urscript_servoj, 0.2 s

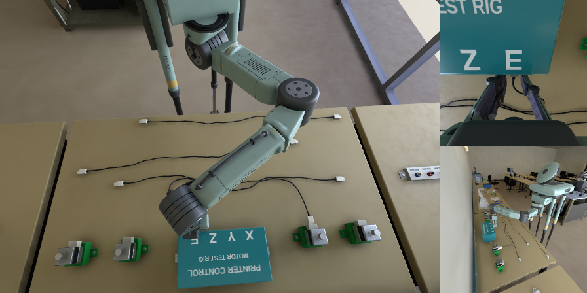R joints -26 101 87 95 -101 -91 -54, 722 -199 59, 1 -1 -100, -26 -97 0, 28. Torso joints 618. Base. Camera 791 -156 711, -39 15 -91, 32 95 1
servoj([-0.4594, 1.7634, 1.5233, 1.6524, -1.7619, -1.5941, -0.9379])
rq_move(196)
set_torso([0.618])
set_base([0.000, 0.000, 0.0000])

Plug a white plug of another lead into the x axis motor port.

servoj([-0.5077, 1.7948, 1.4900, 1.7522, -1.7573, -1.5595, -0.9308])
rq_move(163)
set_base([0.000, 0.000, -0.0001])
